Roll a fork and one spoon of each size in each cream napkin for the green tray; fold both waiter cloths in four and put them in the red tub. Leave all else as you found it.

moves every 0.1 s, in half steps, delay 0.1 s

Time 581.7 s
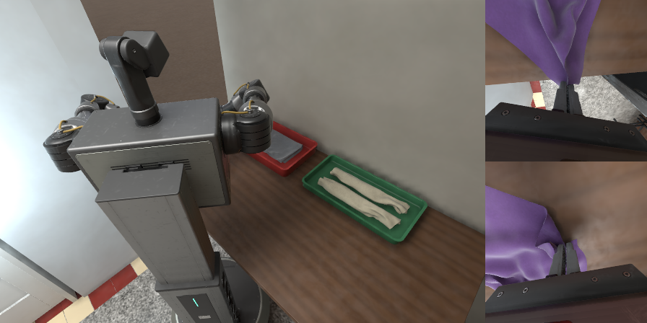C543 R447731486497600505563506422004e501630487 L392719454501599483547485413002e338625476

hold
hold
hold
hold
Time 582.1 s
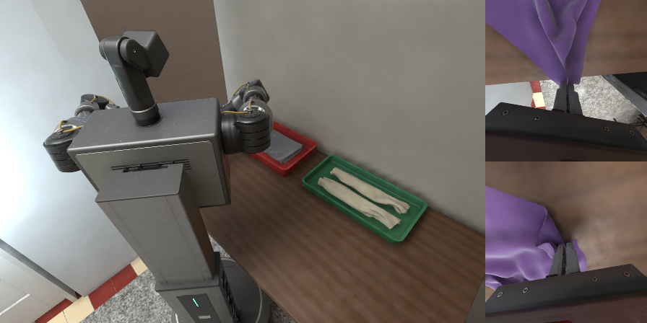C543 R447731486497600505563506422004e501630487 L392719454501599483547485413002e338625476

hold
hold
hold
hold
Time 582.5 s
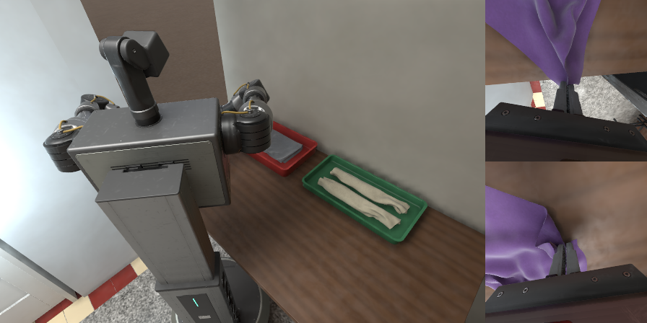C543 R447731486497600505563506422004e501630487 L392719454501599483547485413002e338625476

hold
hold
hold
hold
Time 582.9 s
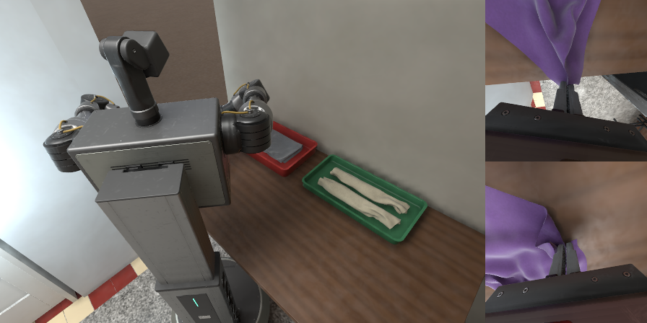C543 R447731486497600505563506422004e501630487 L392719454501599483547485413002e338625476

hold
hold
hold
hold
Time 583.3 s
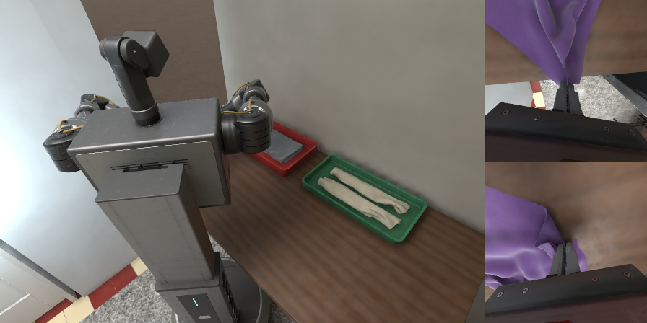C543 R447731486497600505563506422004e501630487 L392719454501599483547485413002e338625476

hold
hold
hold
hold
